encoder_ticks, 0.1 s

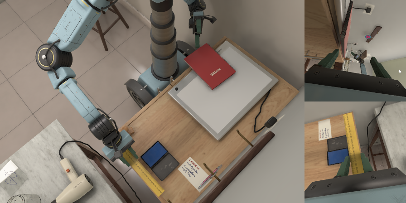R joints -15 63 2 89 -115 41 -3, 414 -562 99, 57 0 -82, 1 -100 1, 33. L joints -44 -8 2 100 113 -60 134, 190 61 69, 70 -71 5, -6 1 100, 96. Torso joints 363. Camera 618 -536 1055, -32 20 -93, 67 74 -8
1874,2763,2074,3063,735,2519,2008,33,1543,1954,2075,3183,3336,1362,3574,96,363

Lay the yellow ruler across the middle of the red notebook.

1827,2788,2110,3134,738,2536,2039,0,1536,1959,2050,3223,3316,1387,3590,96,363
